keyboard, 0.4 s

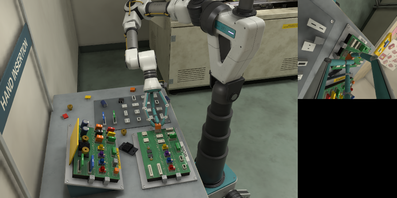R 31 829 889, 13 74 -66, 16 -67 -72, 27, tips 0 19 187, 17 11 201, -17 10 200. Base. Camera 892, 0 61 79, 100 1 0

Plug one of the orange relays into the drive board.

> x15
